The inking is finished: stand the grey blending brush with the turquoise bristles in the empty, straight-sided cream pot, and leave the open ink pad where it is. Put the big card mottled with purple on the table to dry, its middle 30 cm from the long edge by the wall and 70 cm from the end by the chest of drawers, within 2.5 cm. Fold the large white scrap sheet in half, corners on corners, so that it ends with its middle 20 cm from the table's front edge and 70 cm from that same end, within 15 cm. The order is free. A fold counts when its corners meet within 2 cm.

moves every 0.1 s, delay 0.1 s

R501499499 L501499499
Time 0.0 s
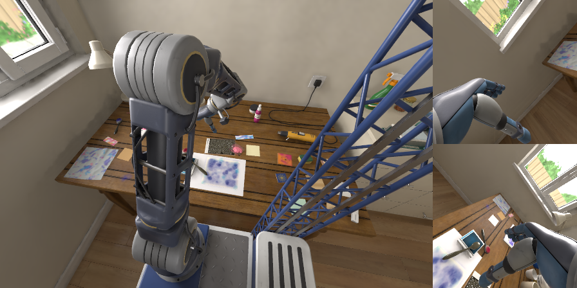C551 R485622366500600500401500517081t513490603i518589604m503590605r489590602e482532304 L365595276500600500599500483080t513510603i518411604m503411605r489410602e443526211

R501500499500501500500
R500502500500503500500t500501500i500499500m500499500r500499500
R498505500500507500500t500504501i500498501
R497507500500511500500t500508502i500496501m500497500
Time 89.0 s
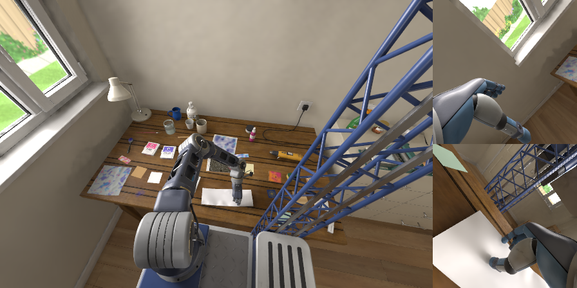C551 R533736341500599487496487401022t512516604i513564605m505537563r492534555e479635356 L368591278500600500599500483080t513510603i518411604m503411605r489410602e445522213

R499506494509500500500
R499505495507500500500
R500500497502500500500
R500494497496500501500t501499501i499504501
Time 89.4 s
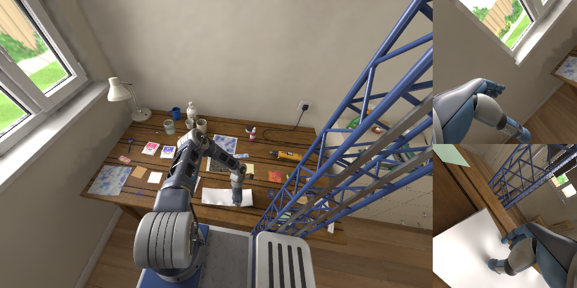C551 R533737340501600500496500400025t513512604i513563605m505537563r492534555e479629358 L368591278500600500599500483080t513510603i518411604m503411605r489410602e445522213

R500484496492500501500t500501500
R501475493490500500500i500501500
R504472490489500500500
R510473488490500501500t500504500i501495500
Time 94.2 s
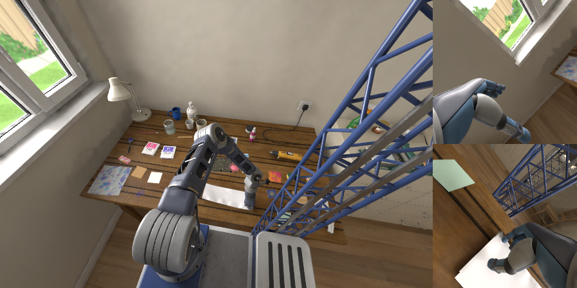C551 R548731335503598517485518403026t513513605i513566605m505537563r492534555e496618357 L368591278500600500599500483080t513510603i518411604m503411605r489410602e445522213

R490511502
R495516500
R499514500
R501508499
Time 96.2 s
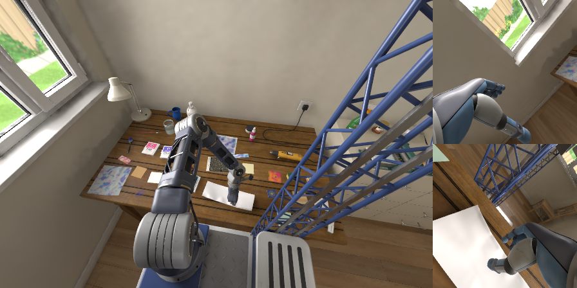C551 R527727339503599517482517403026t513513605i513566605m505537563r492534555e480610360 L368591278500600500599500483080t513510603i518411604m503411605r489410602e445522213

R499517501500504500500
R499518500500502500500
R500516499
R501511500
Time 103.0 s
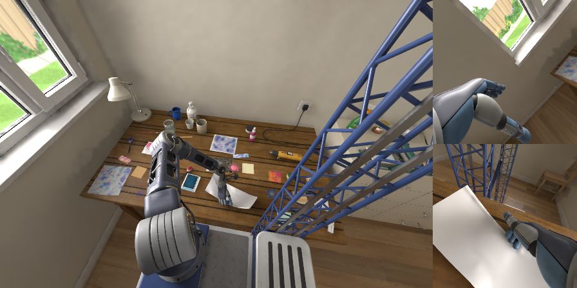C551 R522736346551585509466530411000t554580567i520568588m504570593r489564588e451630355 L368591278500600500599500483080t513510603i518411604m503411605r489410602e445522213

hold
Rm500503501
Rr499504502
hold
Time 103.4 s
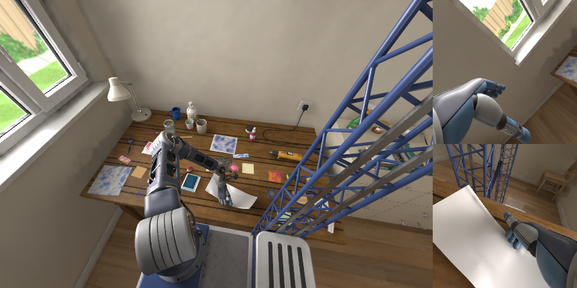C551 R522736346551585510467530411000t554580567i520568588m504570593r489565589e451630355 L368591278500600500599500483080t513510603i518411604m503411605r489410602e445522213

R500502499r498505502
R500497499
R502491498500500500500
R509487495499500501500
R516487492497500503500m500499499r501498499
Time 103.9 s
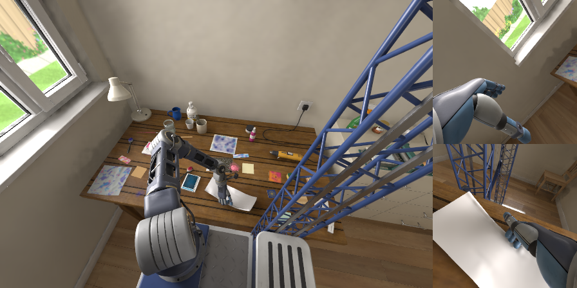C550 R520733347551586510467530410000t554580567i520568588m504573594r487569590e449627356 L366590279500600500599500484080t513510603i518411604m503411605r489410602e444521214

R519494491496500504500m500498499r502497499
R519502491496500504500
R512510494r501498499
R504514498
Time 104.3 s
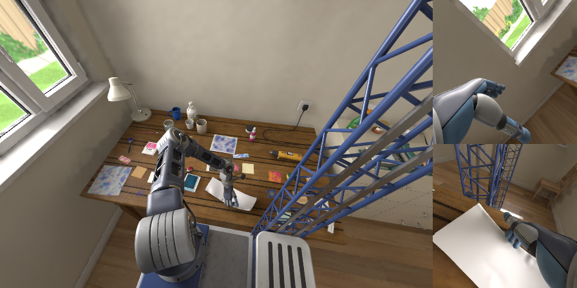C551 R530733342546589504465523409000t554580567i520568588m504571593r489566589e460629357 L368591278500600500599500483080t513510603i518411604m503411605r489410602e445522213

R501512500
R501507499
R501501499500500500500
R501496499r499501501
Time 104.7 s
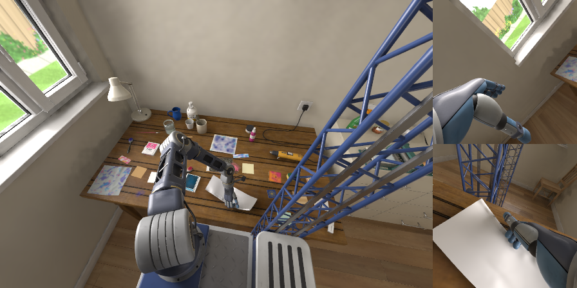C551 R530737342546589504465523409000t554580567i520568588m504571593r489565588e461632356 L368591279500600500599500483080t513510603i518411604m503411605r489410602e445522213

R502487498
R506480497
R514483493
R519492490
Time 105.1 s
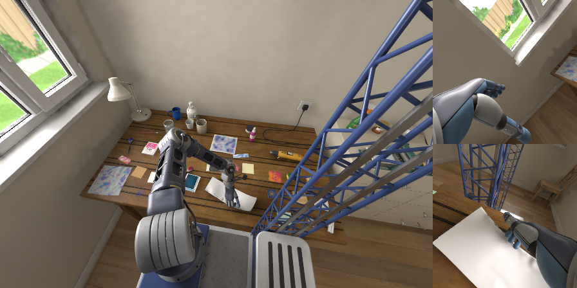C551 R533730340546588504465523409000t554580567i520568588m504571593r488566589e462627358 L368591278500600500599500483080t513510603i518411604m503411605r489410602e445522213

R515504492
R509513496
R504515498
R501514499
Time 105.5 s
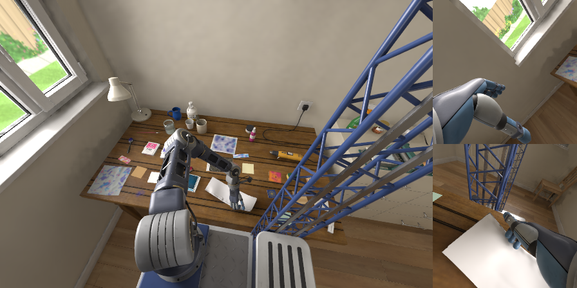C551 R537734338546588504465523409000t554580567i520568588m504571593r488566589e466629358 L368591278500600500599500483080t513510603i518411604m503411605r489410602e445522213

R500510499
hold
R500498500
R501491499r500501501
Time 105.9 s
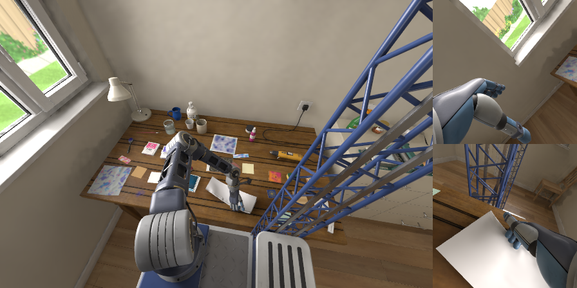C551 R537737338546589504465522409000t554580567i520568588m504571593r489565588e466632357 L368591279500600500599500483080t513510603i518411604m503411605r489410602e445522213

R503481498
R505474498
R511473495
R516475492
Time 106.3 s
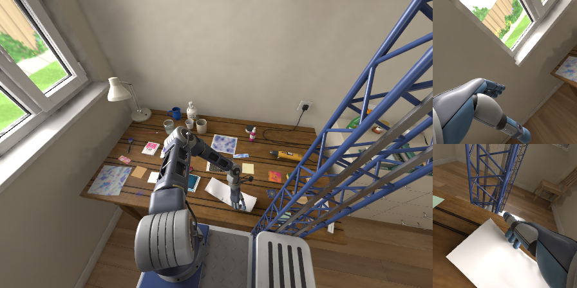C551 R539727337546589504465523409000t554580567i520568588m504571593r489566589e467624359 L368591278500600500599500483080t513510603i518411604m503411605r489410602e445522213

R516481492
R512487494
R507493497
hold
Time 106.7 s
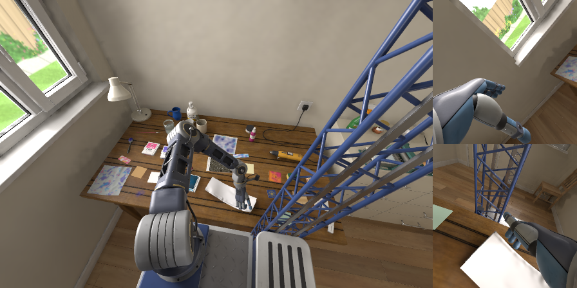C551 R544721335546589504465523409000t554580567i520568588m504571593r489566589e470620359 L368591278500600500599500483080t513510603i518411604m503411605r489410602e445522213

hold
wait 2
R501501499
R500506499
R500513498
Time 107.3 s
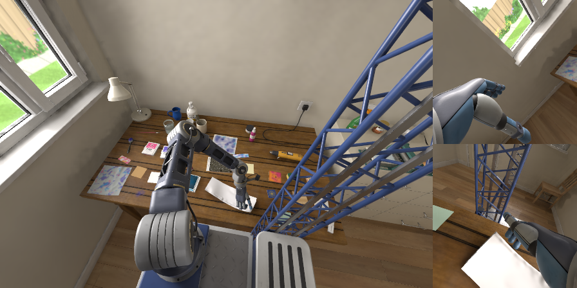C551 R544721335546588504465523409000t554580567i520568588m504571593r489566589e470620359 L368591278500600500599500483080t513510603i518411604m503411605r489410602e445522213

R500519498
R500523498
R500523498
R500520499
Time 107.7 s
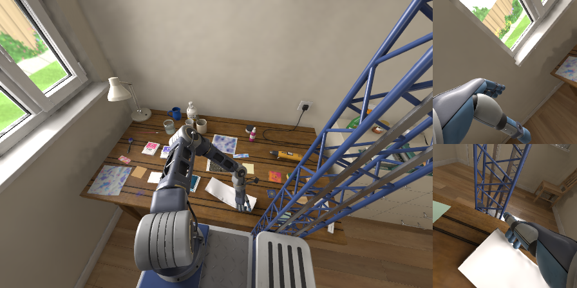C551 R544729334546588504465523409000t554580567i520568588m504571593r489566589e471627358 L368591278500600500599500483080t513510603i518411604m503411605r489410602e445522213

R501516500
R501512499
R500507499
hold
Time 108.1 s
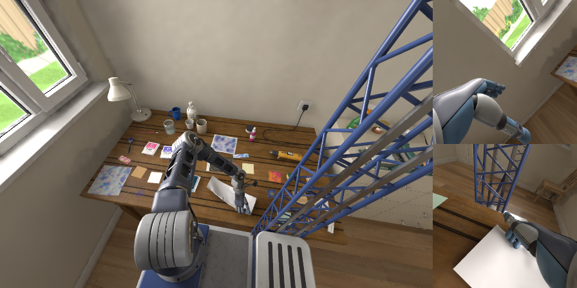C551 R544736334546588504465523409000t554580567i520568588m504571593r489566589e473633357 L368591278500600500599500483080t513510603i518411604m503411605r489410602e445522213

R500496500
R501488500
R503480499
R505478497
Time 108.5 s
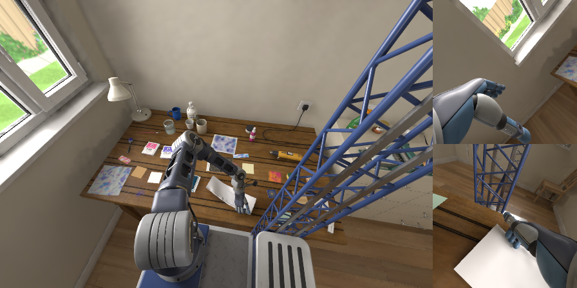C551 R544734334546589504465523409000t554580567i520568588m504570593r489566589e472631358 L368591278500600500599500483080t513510603i518411604m503411605r489410602e445522213

R513485493
R520495491
R517506492
R511513495
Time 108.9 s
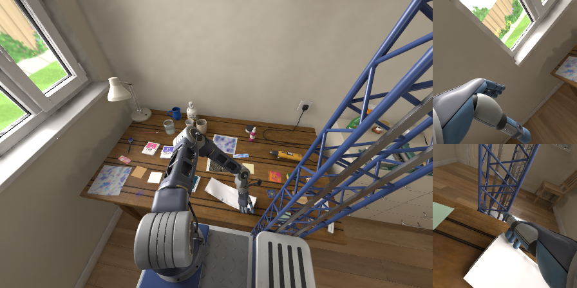C551 R550729331546588504465523409000t554580567i520568588m504571593r489566589e477628358 L368591278500600500599500483080t513510603i518411604m503411605r489410602e445522213

R505516497
R502516499
R500513499
R500508499
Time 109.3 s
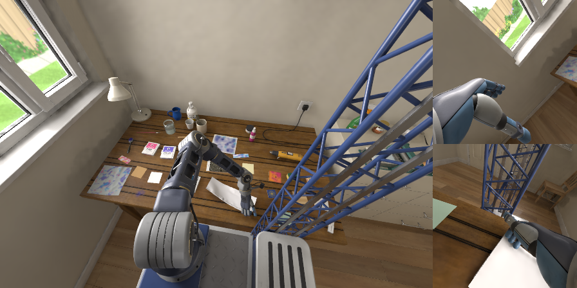C551 R552735331546588504465523409000t554580567i520568588m504571593r489566589e479632357 L368591278500600500599500483080t513510603i518411604m503411605r489410602e445522213

hold
R501498500
R501489500
R500480500
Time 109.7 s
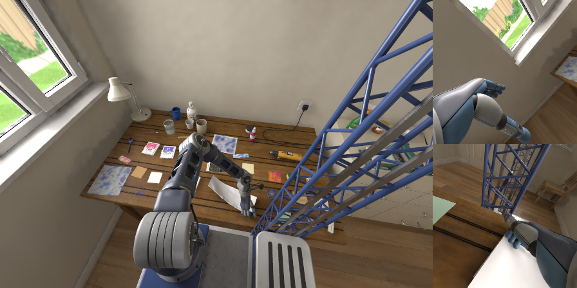C551 R551736331546589504465522409000t554580567i520568588m504570593r489566589e479634357 L368591279500600500599500483080t513510603i518411604m503411605r489410602e445522213

R494479503
R487483507
R480489510
R475493513
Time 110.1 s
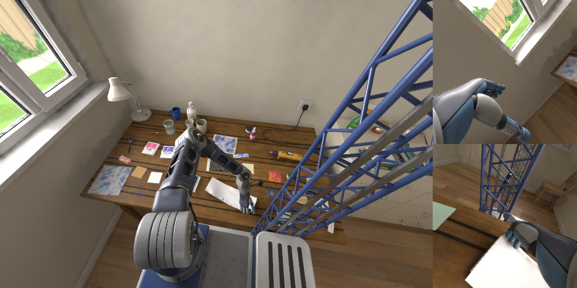C551 R548729332546588504465523409000t554580567i520568588m504571593r489566589e475627358 L368591278500600500599500483080t513510603i518411604m503411605r489410602e445522213

R473495514
R472496514
R472496514
R473496514
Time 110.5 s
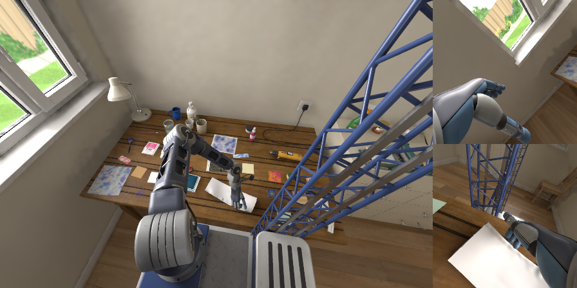C551 R537726338547588504465523409000t554580567i520568588m504571593r489566589e464624358 L368591278500600500599500483080t513510603i518411604m503411605r489410602e445522213

R473496514
R472496514
R472496514
R474496513
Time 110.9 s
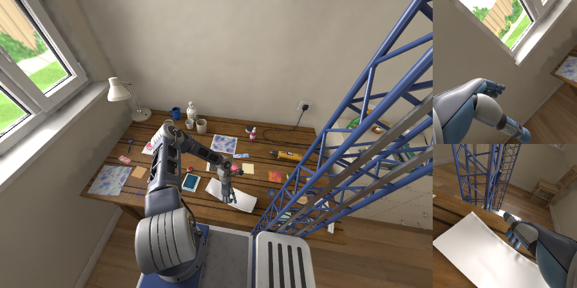C551 R524725345547588504465523409000t554580567i520568588m504571593r489566589e453621357 L368591278500600500599500483080t513510603i518411604m503411605r489410602e445522213

R479497511
R486497508
R493498504
hold
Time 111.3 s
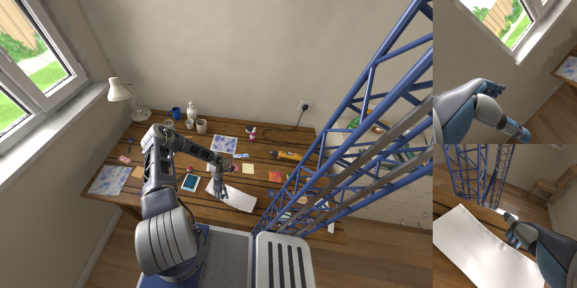C550 R512722351547588505466523409000t554580567i520568588m504571593r489566589e444619356 L366590279500600500599500484080t513510603i518411604m503411605r489410602e444521214

hold
hold
Rt502498501i500501502
Rt510483511i499505510m500503503r500501501
Rt506457528i499513516m500508508r500506507
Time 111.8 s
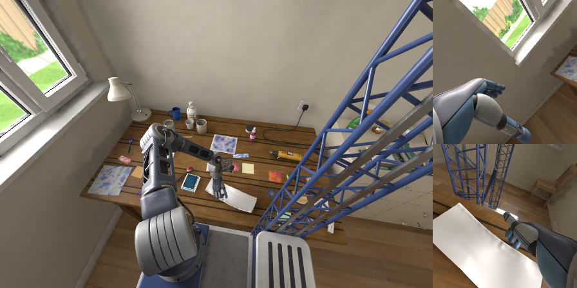C551 R514723350546588504465523409000t555579568i519569590m504571593r489566589e445620355 L368591278500600500599500483080t513510603i518411604m503411605r489410602e445522213

Rt483434535i499517513m500513510r500515511
Rt452428525i499511506m500512507r501517510
Rt457449511r501514505
Rt471472499i499503499m500506502
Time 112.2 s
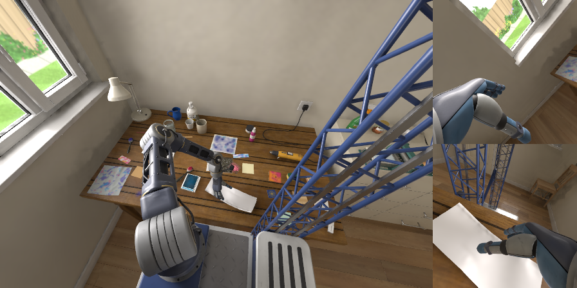C551 R514723350546588504465523409073t525501606i518586605m504586604r490585602e445620355 L368591278500600500599500483080t513510603i518411604m503411605r489410602e445522213

Rr500504501
Rt494496499r500503500
Rt497498499r500502500
hold
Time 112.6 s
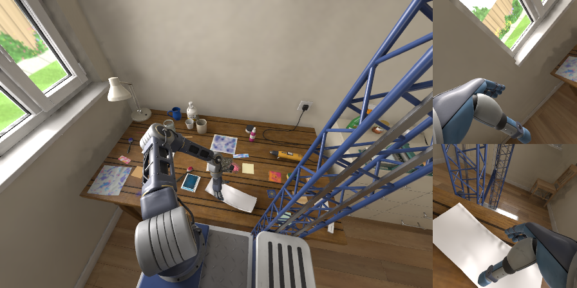C551 R514723350546588504465523409081t514490603i517589604m504590605r490590602e445620355 L368591278500600500599500483080t513510603i518411604m503411605r489410602e445522213

hold
R501500498499496501500
R500500498498492502500
R500500497497488503500
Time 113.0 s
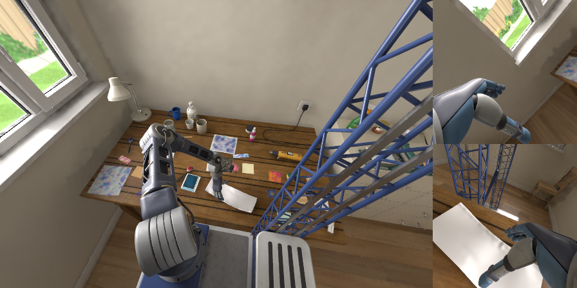C551 R514723350545589505468521408081t513489603i517589604m504590605r490590602e445620355 L368591278500600500599500483080t513510603i518411604m503411605r489410602e445522213

R500500497496484503500
R500500497495483503500
R500501497495483504500
R500501496495482504500
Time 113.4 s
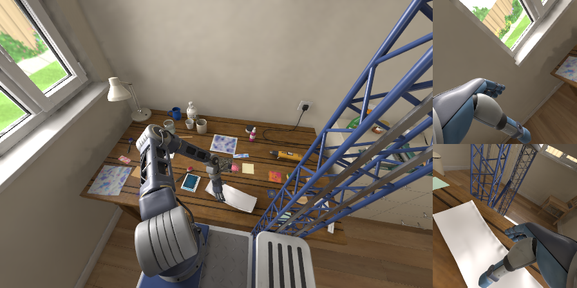C550 R511723350538592510494513401081t513489603i517589604m504590605r490590602e440619354 L366590279500600500599500484080t513510603i518411604m503411605r489410602e444521214

R500500497495482504500
R500500497495483504500
R500501497495483503500
R500501497496483503500
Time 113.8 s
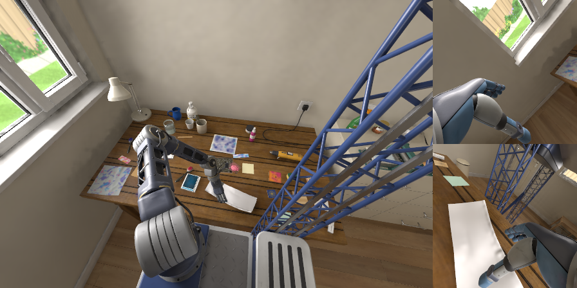C550 R510724349531594511517506402081t513489603i517589604m504590605r490590602e437619354 L366590279500600500599500484080t513510603i518411604m503411605r489410602e444521214

R500500497496483504500
R500500497495483504500
R500501497495483504500
R500501497495483504500
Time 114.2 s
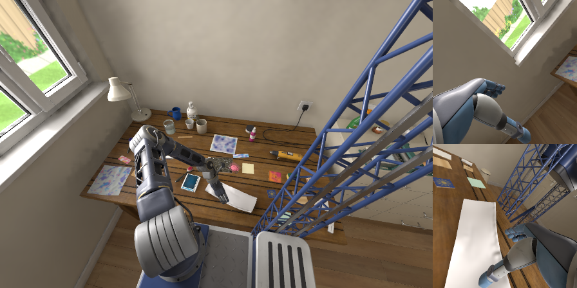C551 R512725347522597511542501409081t513489603i517589604m504590605r490590602e437619352 L368591278500600500599500483080t513510603i518411604m503411605r489410602e445522213

R500500497495482504500
R499500497495482503500
R500501497496483503500
R500501497496483504500
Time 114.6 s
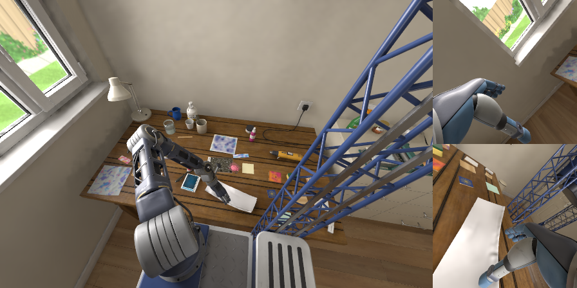C551 R511726346514599509565497424081t513489603i517589604m504590605r490590602e436618351 L368591278500600500599500483080t513510603i518411604m503411605r489410602e445522213

R500500497495483504500
R500500498495483504500
R500501497495483504500
R500502498496484503500
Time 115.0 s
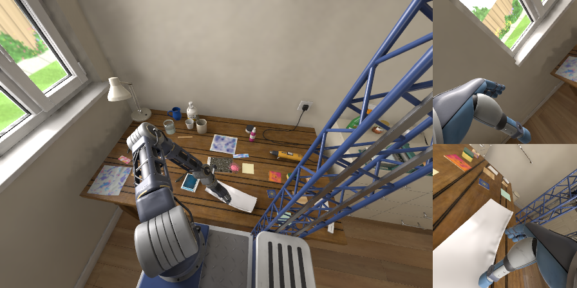C550 R508725346506600504583497444081t513489603i517589604m504590605r490590602e434615353 L366590279500600500599500484080t513510603i518411604m503411605r489410602e444521214

R500503498496485503500
R500508498497489502500
R501514499499494501500
R500515499
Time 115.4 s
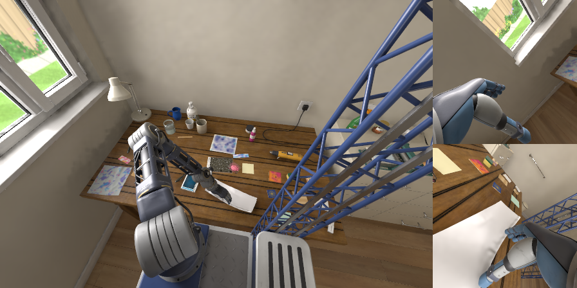C551 R510729344503600500592498461081t513489603i517589604m504590605r490590602e437616352 L368591278500600500599500483080t513510603i518411604m503411605r489410602e445522213

R501513499
R501512499
R501510499
R501506500
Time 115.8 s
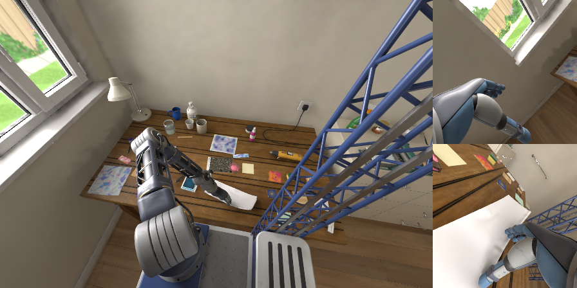C550 R508735345502600500593498462081t513489603i517589604m504590605r490590602e436622352 L366590279500600500599500484080t513510603i518411604m503411605r489410602e444521214

R501503500
hold
R500498499
R501491499t500501500
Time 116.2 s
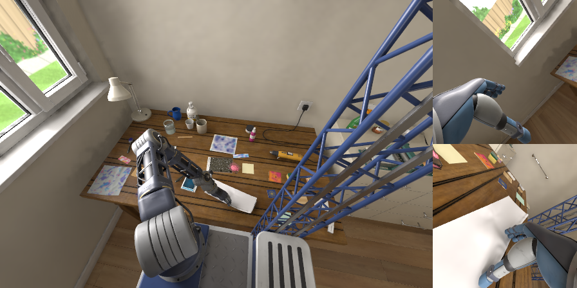C550 R508736345502600500593498462081t513489603i517589604m504590605r490590602e436623352 L366590279500600500599500484080t513510603i518411604m503411605r489410602e444521214

R501485499
R502481499
R504479498
R513482493
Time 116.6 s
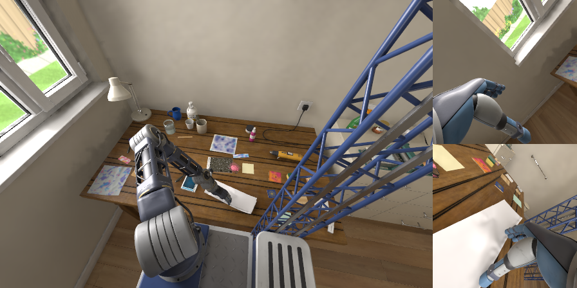C550 R509728345502600500592498462081t513490603i517589604m504590605r490590602e436615353 L366590279500600500599500484080t513510603i518411604m503411605r489410602e444521214

R523487488499499500500
R531490484
R535492482500499500500
R536492481
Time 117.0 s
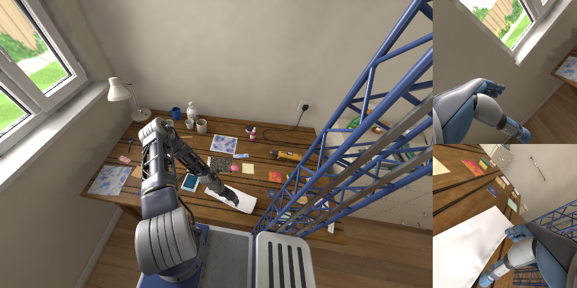C550 R521723339502600499593498463081t513490603i517589604m504590605r490590602e450611358 L366590279500600500599500484080t513510603i518411604m503411605r489410602e444521214

R534492482500499500500
R528494485
R520496489500499499500
R511497494
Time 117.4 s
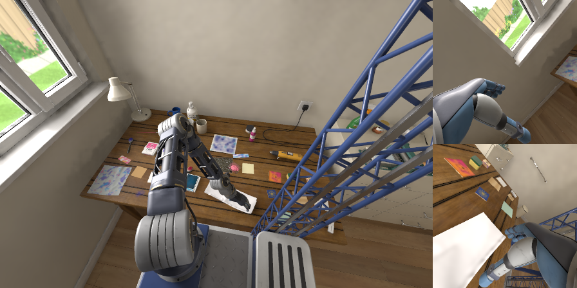C551 R534722332503600499593497464081t513490603i517589604m504590605r490590602e464610359 L368591278500600500599500483080t513510603i518411604m503411605r489410602e445522213

R504499498
hold
hold
R500504499500501501500
R500510498
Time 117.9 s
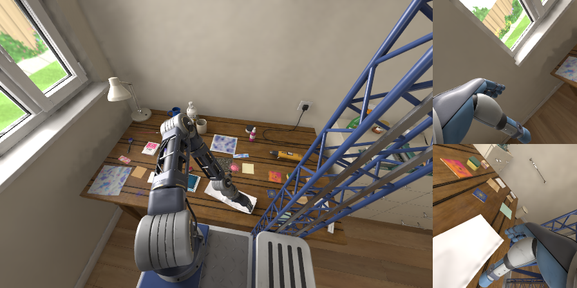C551 R536722331503600499593497464081t513490603i517589604m504590605r490590602e466611360 L368591279500600500599500483080t513510603i518411604m503411605r489410602e445522213

R500517497500502501500
R500521497501503500500
R501520498501502500500
R500517499
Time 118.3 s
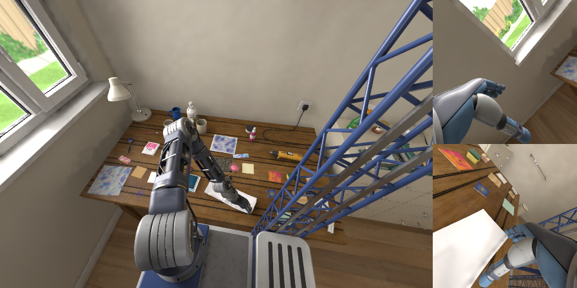C551 R535729330502600499592498461081t513490603i517589604m504590605r490590602e468617360 L368591278500600500599500483080t513510603i518411604m503411605r489410602e445522213

R500513499
R500511499
R501508500
R501506500
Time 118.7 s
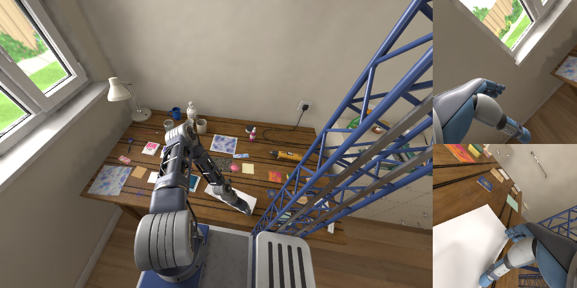C551 R535735330502600500592498461081t513490603i517589604m504590605r490590602e468623359 L368591278500600500599500483080t513510603i518411604m503411605r489410602e445522213

R501503500
hold
R501497499
R501493499t500499500
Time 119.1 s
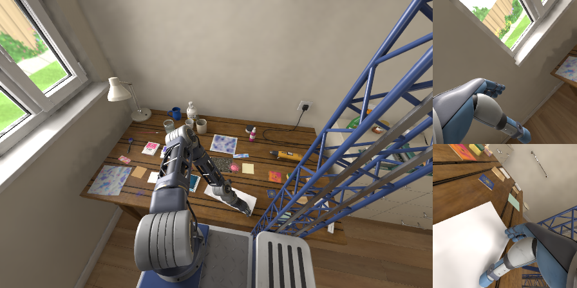C551 R535737330502600500592498461081t513490603i517589604m504590605r490590602e468625359 L368591278500600500599500483080t513510603i518411604m503411605r489410602e445522213

R500486499
R500480500
R501473498
R501467496
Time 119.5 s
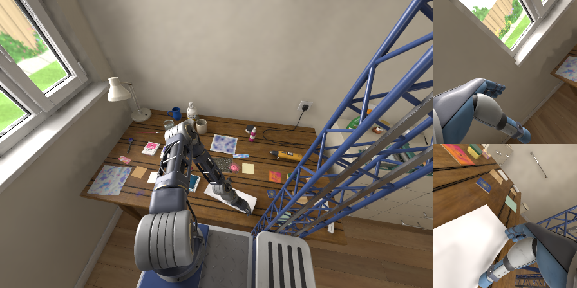C551 R535731330502600500592498461081t513489603i517589604m504590605r490590602e468619359 L368591278500600500599500483080t513510603i518411604m503411605r489410602e445522213

R500462495e498466500
R500461495
R500468496
R500477496
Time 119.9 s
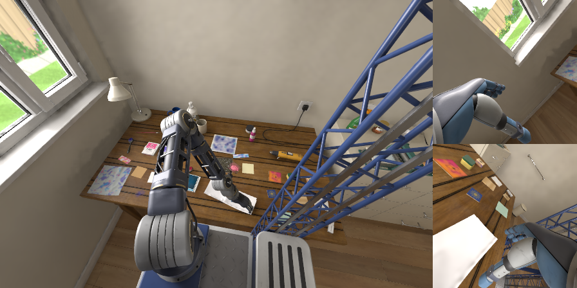C551 R535715328502600500592498461081t513489603i517589604m504590605r490590602e468604360 L368591278500600500599500483080t513510603i518411604m503411605r489410602e445522213

R501488497
R501496499
hold
hold
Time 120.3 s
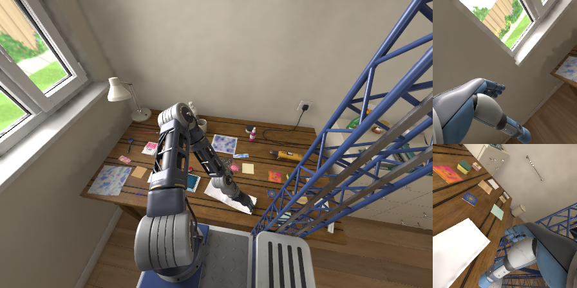C551 R535709327502600500592498461081t513489603i517589604m504590605r490590602e468598359 L368591278500600500599500483080t513510603i518411604m503411605r489410602e445522213

hold
hold
hold
hold
